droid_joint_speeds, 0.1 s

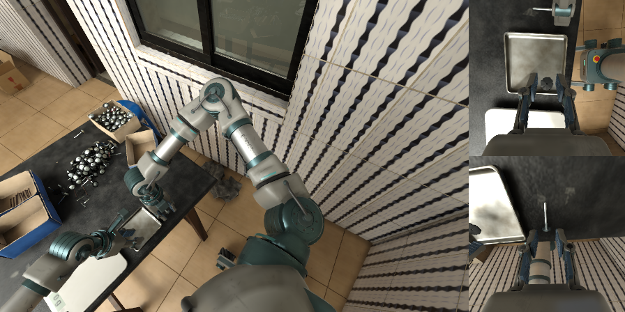R joints 111 33 -124 112 -77 64 -101, 415 -134 28, -14 2 -99, -16 -99 1, 32. L joints 96 28 -105 105 -85 54 -21, 448 -10 38, -4 -38 -92, -100 9 1, 33. Torso joints 280. Base. Camera 87 -59 789, 28 -45 -85, -85 -53 0

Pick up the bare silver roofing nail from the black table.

[-0.05, -0.02, -0.01, -0.04, -0.04, -0.03, 0.00, 0.67, 0.00, 0.01, 0.00, -0.01, 0.01, 0.00, -0.02, 0.66, 0.000, 0.000, 0.000, 0.00]
